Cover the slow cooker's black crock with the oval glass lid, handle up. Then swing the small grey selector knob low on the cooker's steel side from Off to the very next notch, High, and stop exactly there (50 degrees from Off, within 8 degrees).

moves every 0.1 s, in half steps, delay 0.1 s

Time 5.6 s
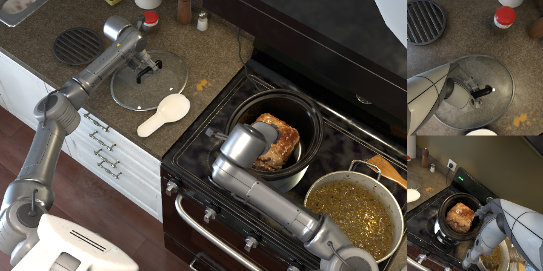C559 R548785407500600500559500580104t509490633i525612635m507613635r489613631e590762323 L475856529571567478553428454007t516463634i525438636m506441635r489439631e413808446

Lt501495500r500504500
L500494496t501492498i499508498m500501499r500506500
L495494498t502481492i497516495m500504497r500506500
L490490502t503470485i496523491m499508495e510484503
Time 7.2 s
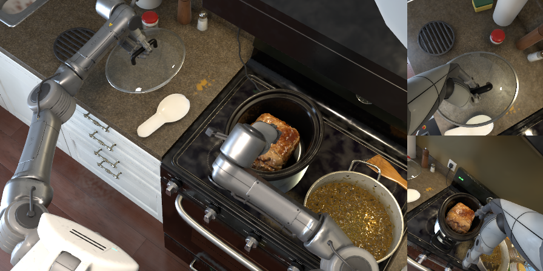C559 R548785407500600500559500580104t509490633i525612635m507613635r489613631e590762323 L472833531572566478552428454000t518453632i526442636m506449632r488448630e411796448

Lt500476488i494521490
Lt500476488
Lt499476489m500504498
Lt499476489i494522490
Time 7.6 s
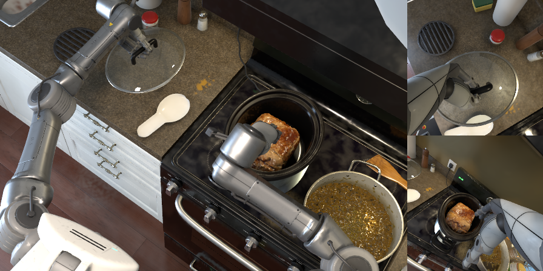C559 R548785407500600500559500580104t509490633i525612635m507613635r489613631e590762323 L472833531571566478552428454000t518453632i526442636m506449632r488448630e411796448

L499492492t499476489
L498490488t499476489
Lt499476488i494522489
L499490492t499476488r501505498
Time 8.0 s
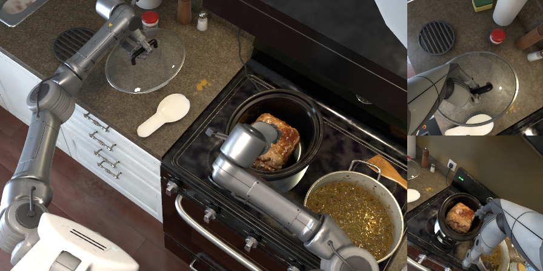C559 R548785407500600500559500580104t509490633i525612635m507613635r489613631e590762323 L472833530571566478552428454000t518454632i526442636m506449632r488448630e410797448

Lt499476489
L500492494t499476489i494521490
Lt498477489
R503498490 L501490491t498476489
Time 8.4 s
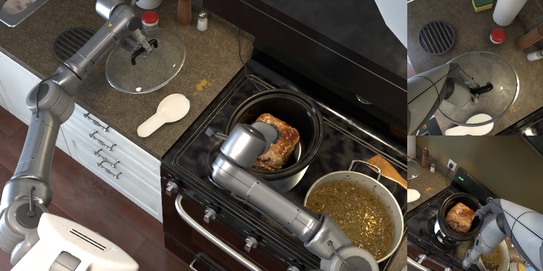C559 R548785407500600500559500580104t509490633i525612635m507613635r489613631e590762323 L472833530571566478552428454000t518454632i526443635m506449632r489448630e410797448

R507498480e506494483 L506486489t498476489
R514498464e512478459 L514478482t498477489
R523496450e517480444 L526470473498500501500t498477489
R531496436e521498438 L536462465t498476489m500505498
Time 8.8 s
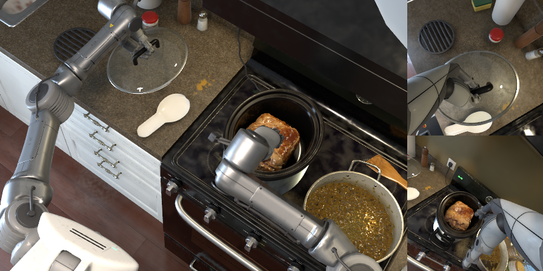C559 R550785403500600500559500580104t509490633i525612635m507613635r489613631e591760318 L475831528571566478552428455000t518454632i526443635m506449632r489448630e409797448

R534498429 L546456458497498499500t498476489i494521490
R532498434 L554448451497498497500t498476489e520488501
R526498445 L561440446497498497500t498476489i494522490r500506497e527482502
R517498461 L564436445496498500500t498476489m499505497e536478499
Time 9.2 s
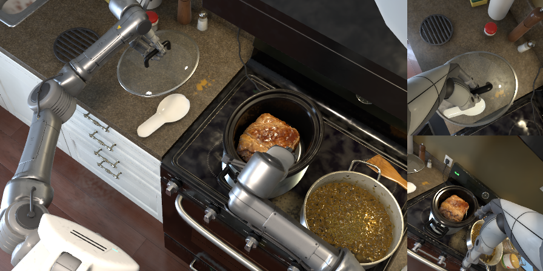C559 R557785389500600500559500580104t509490633i525612635m507613635r489613631e596759303 L486822519573565477552426457000t518454632i525442635m506450633r489449630e411796449

R511498474 L566436444496498500500t498476489i495523489r500504498e542474499
R507498484 L569438441495500498500t498475488e546478497
L571440440495500498500t498475488e552476497
L572446437495498498500t497475488e557478497
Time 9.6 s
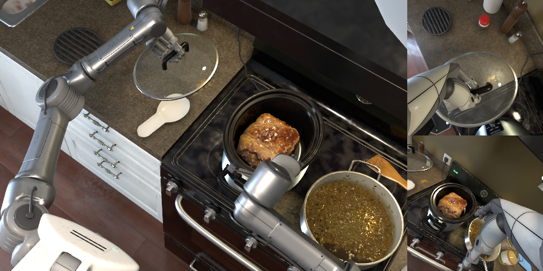C559 R559785385500600500559500580104t509490633i525612635m507613635r489613631e597759296 L501809507574563476552424460000t518454632i524442636m505450632r489449630e417792449

L574450437495498498500t497476488e555478493
L575460434495500498500t497476488e555476493
L577468433495500498500t497476489m500505497e551470493
Re501504504 L579478433496498500500t496476489e552480490
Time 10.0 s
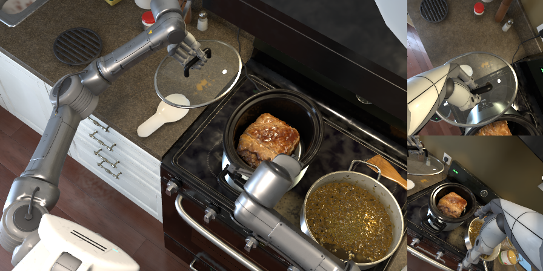C559 R559785385500600500559500580104t509490633i525612635m507613635r489613631e597759296 L518801494575561475551422464000t518454632i524442636m505451632r489449630e427788448

Re501506504 L579488433496498500500t496476489e559492486
Re500506506 L581494432497498497500t496476489e562498482
L579498433497498497500t496476489e564500482
L579496433t496476489e566498476
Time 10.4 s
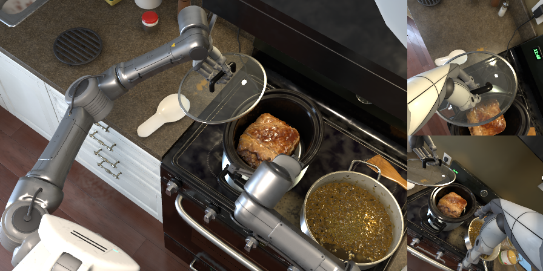C559 R559785385500600500559500580104t509490633i525612635m507613635r489613631e597759296 L537800479577559475551420467000t518454632i524443636m505451632r489449630e438786445

Re500502504 L578498431496500500500t495476489r500503499e569498473
L576500432495498498500t495476489e568496471
L573498435t495476489e563494469
Re501506504 L567498442497498499500t495476489m501505497e562492467
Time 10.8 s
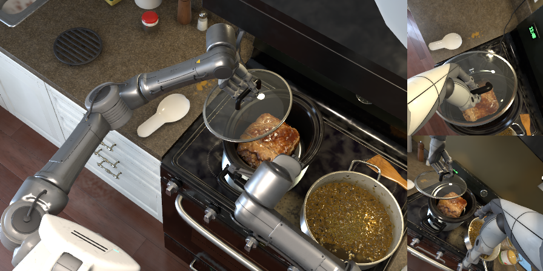C559 R560785385500600500559500580104t509490633i525612635m507613635r489613631e597759296 L555800465578557474550419470000t518454632i524443636m505451632r489449630e452786440

Re501506504 L561498446496498500500t495476489r500504498e560492466
Re500502504 L551498454t494476489e550492470
L542496460499500498500t494476489e543488473
L533494468499500498500t494476489
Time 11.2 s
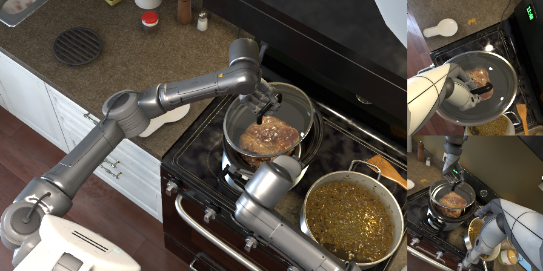C559 R560785385500600500559500580104t509490633i525612635m507613635r489613631e597759296 L569802454578556473550418472000t518454632i524443635m507451632r489449630e464785434

L523494476497498499500t494476489
L514494482t494476489
L506496487t494476489
L499496492t493476489
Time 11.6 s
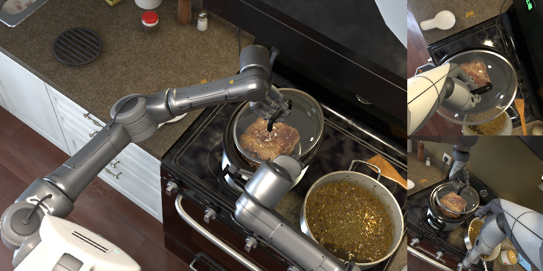C559 R560785385500600500559500580104t509490633i525612635m507613635r489613631e597759296 L576802449579555473549417474000t518454633i524443635m507451632r489449630e469784430

L495494498t493476489
Lt493476489m498506496
Lt493476489
Lt493476489
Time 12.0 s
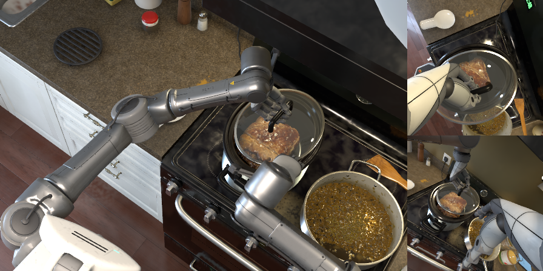C559 R560785385500600500559500580104t509490633i525612635m507613635r489613631e597759296 L576802449579555473549417474000t518454632i524443635m505452632r489449630e470784429

Lt493476489
R495496498 L493494498t493476489
R492494497 L490494502t493476489
L488494502t493476489
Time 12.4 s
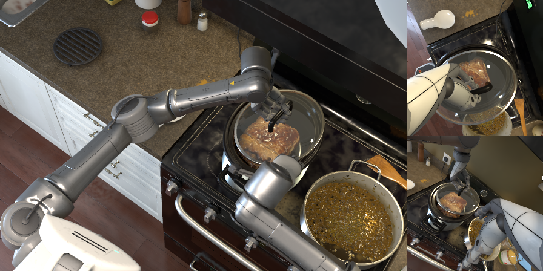C559 R560785385500600500559500580104t509490633i525612635m507613635r489613631e597759296 L576802449579555473549417474000t518454632i524443635m504452631r489450629e470784429

R493496498 Lt493476489
Lt493476489
R495498498 Lt493476489r500502499
Lt492476489m501505497
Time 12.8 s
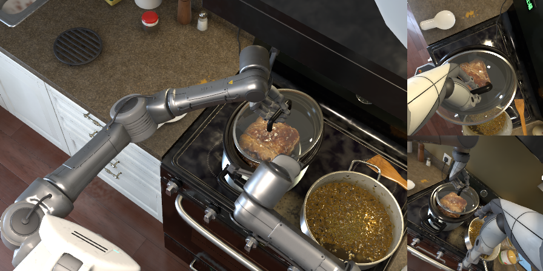C559 R559784385500600500559500580104t509490633i525612635m507613635r489613631e597759296 L575802449579555473549417474000t518454632i524443635m504452631r489450629e469784430

L493498498t492476489
L492506501t492476489
L490514502500502500500t492476488
L492518501t492476488
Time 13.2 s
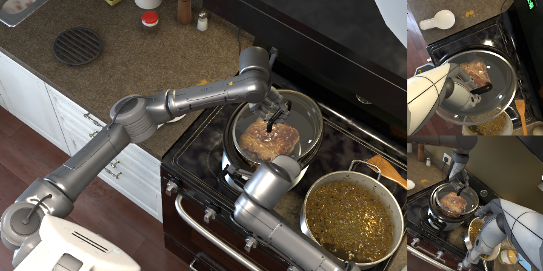C559 R559784384500600500559500580104t509490633i525612635m507613635r489613631e597759296 L575804450579555473549417474000t518454632i524443635m504452631r488450629e469785430

L493520498t492476488
L494518496t492476488m502505496
L494516496t492476489
L496516495t492476489
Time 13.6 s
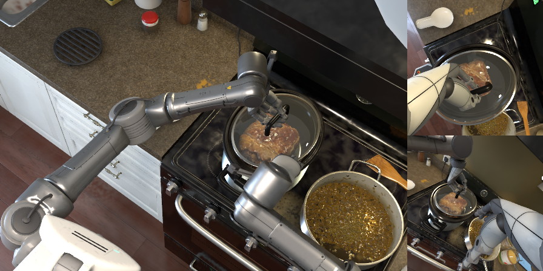C559 R559784385500600500559500580104t509490633i525612635m507613635r489613631e597759296 L575809450579555472549417473000t518454632i524443635m504453630r488450629e468789430

L497518493t495488495i498512495m501503498r500501500
L498514494t500499500i500500501m500500501r500500501
L499504496t500500499i500499500m500499500r500499500
Lt500500499
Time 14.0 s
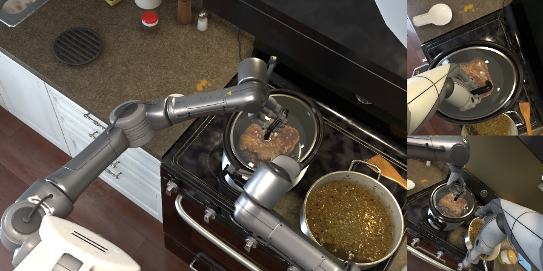C559 R559784385500600500559500580104t509490633i525612635m507613635r489613631e597759296 L575814449579555472549417473000t518456633i525440637m504452631r488449631e468792430

L495496498t500500499i499501499m500499500r500499499
Lt500502500i500500499m499498500r500499499
Lt499507501i500494499m499491501r500496499
Lt498513502i500488500m499489502r500485501
Lt498512502i500489500m502489503r500486502
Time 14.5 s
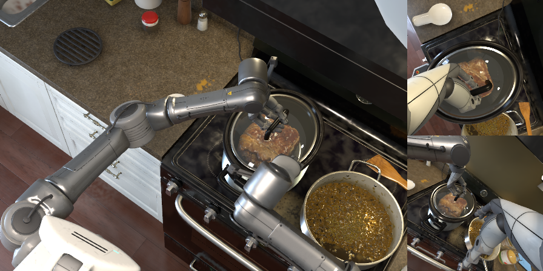C559 R559784384500600500559500580104t509490633i525612635m507613635r489613631e597759296 L576813448579555472549417473000t517458632i524439635m503448631r488446629e468792430

Lt499507501i500495500m502489503r500492501
Lm501488503r501493501
L496502500t500500501i500501500m502487503r501493501
L494502502t500501500i501500500m502485503r501491501
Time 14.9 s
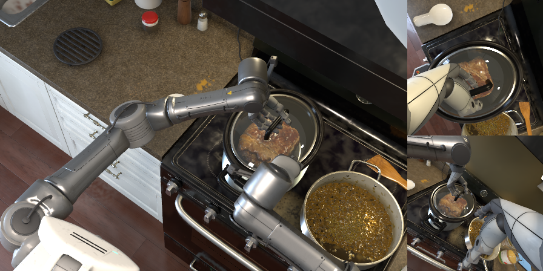C559 R559784384500600500559500580104t509490633i525612635m507613635r489613631e597759296 L575813448579555472549417473020t515469634i524429635m505438633r488434630e468791430

L491504505t500501500m503484503r501491501
L487504510i500499500m503484503
L484506513m503485503r500493501
L479506517m502485503
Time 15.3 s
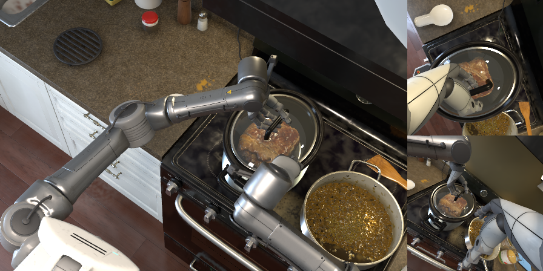C559 R559784384500600500559500580104t509490633i525612635m507613635r489613631e597759296 L575812449578556472549417473023t515470634i525429635m507432634r489428631e468791430

L474506521m501485503
L468504523m501486503r499497501
L463502527m501486503r499501500
L459494533m500489503r500504500
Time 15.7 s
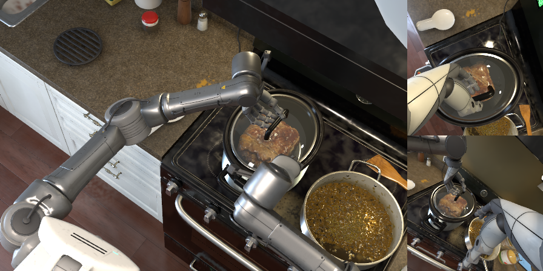C559 R559784384500600500559500580104t509490633i525612635m507613635r489613631e597759296 L570811453578556473550417473027t515470634i525428635m508426635r489423632e464792433

L451488539t500503500i500497500m500489502r500501500e468492521
L439482543499502498500t499504500i500496500m499494500r500499500
L432480550500504496500m498506498
L425490555500508494500m498509498
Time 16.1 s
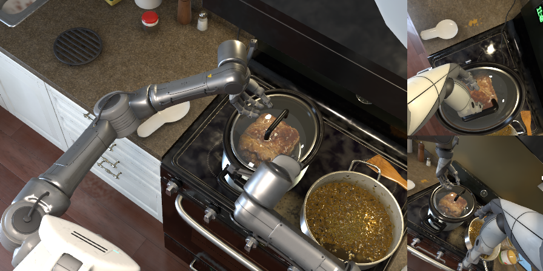C559 R559784385500600500559500580104t509490633i525612635m507613635r489613631e597759296 L560809461579555472549417473036t515473634i525426635m508414637r489425632e455791438

L421500557499512492500m499508499
L420512559499518487500
L419522557498522484500
L426542552497524482500
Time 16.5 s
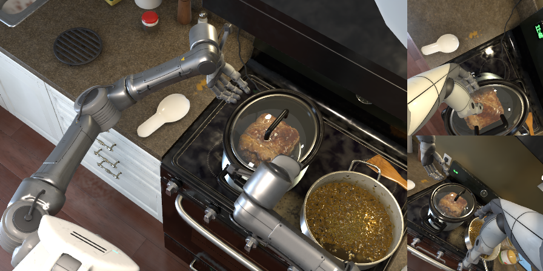C559 R559784384500600500559500580104t509490633i525612635m507613635r489613631e597759296 L544809474579550465540414469034t514474634i525424635m506424636r488424632e441795444

L438562544499524481500
L461582526500522483500
L483594511499518487500e488548492
L499600498500516489500e502546489
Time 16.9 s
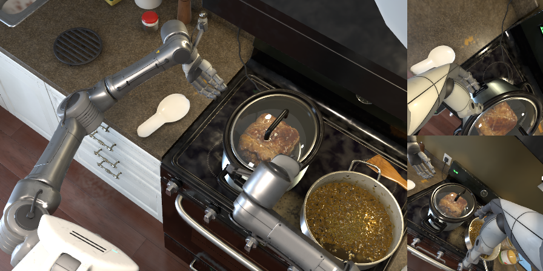C559 R559784385500600500559500580104t509490633i525612635m507613635r489613631e597759296 L531822483578538450522409465034t514474634i525424635m506424636r488424632e429805445

L507598491500514489500e509546486
L509590490499510492500
L507578491500508494500
L507562491500508494500
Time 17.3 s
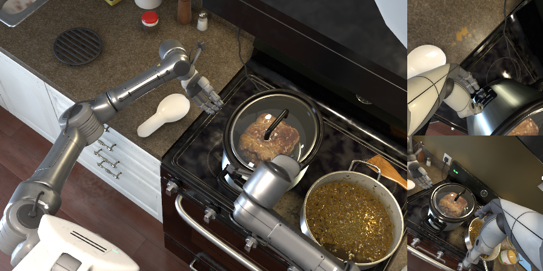C559 R559784385500600500559500580104t509490633i525612635m507613635r489613631e597759296 L532843482574532441511408464034t514474634i525424635m506424636r488424632e429815442

L504548494500506496500
L502530495501504497500
L500516496
L499506496
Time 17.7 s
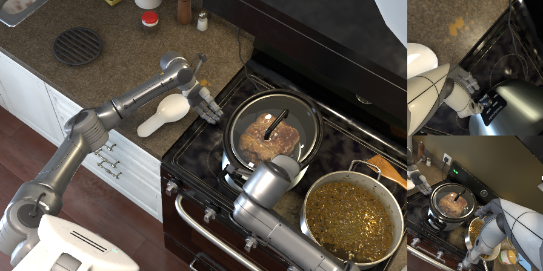C559 R559784385500600500559500580104t509490633i525612635m507613635r489613631e597759296 L533855481572529437506407463034t514474634i525424635m506424636r488424632e432820440

L499500496
hold
L499498498499500498500
hold
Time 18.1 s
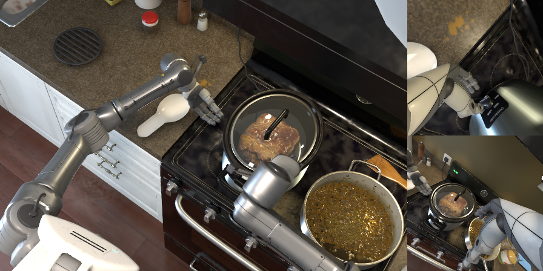C559 R559784385500600500559500580104t509490633i525612635m507613635r489613631e597759296 L533856481572529437506407463034t514474634i525424635m506424636r488424632e432820440

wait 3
L499498496
hold
L501498497
L499498498
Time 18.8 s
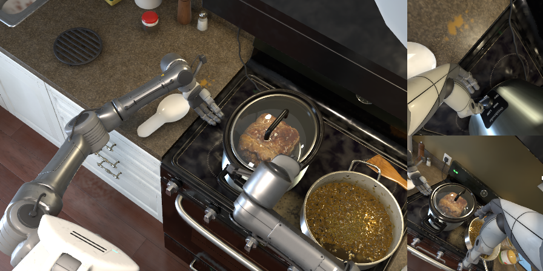C559 R559784385500600500559500580104t509490633i525612635m507613635r489613631e597759296 L533856481572529437505407464034t514474634i525424635m506424636r488424632e432820440

hold
hold
L503500492
L512506487
L520510479
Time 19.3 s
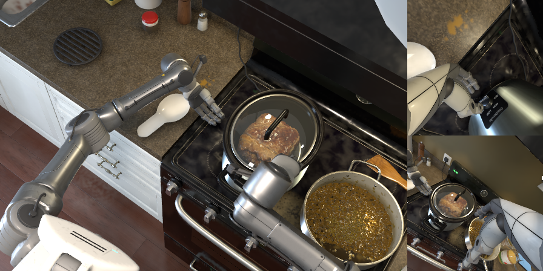C559 R559784385500600500559500580104t509490633i525612635m507613635r489613631e597759296 L534856480572529437505407464034t514474634i525424635m506424636r488424632e433820439

L525510475
L525508475
L521504477t500499500i500501500m500502500r500503500
L513500484m500501500
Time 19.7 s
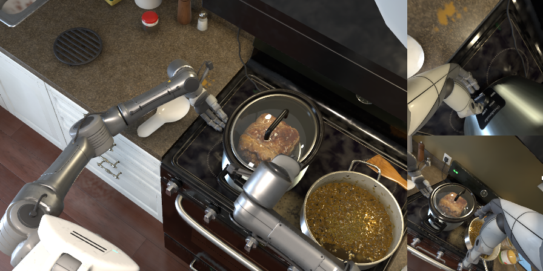C559 R559784385500600500559500580104t509490633i525612635m507613635r489613631e597759296 L540858476572529437505407464034t514474634i525424635m506424636r488424632e436822438

L507498491t501492498i500504499m500502499r500505500
L502496495502500499500t500499500i500501500m500502500r500502500
Lt500497500i500503500m500505500r500504500
L499498496502500499500t501496501i500506501m501500500r500506500
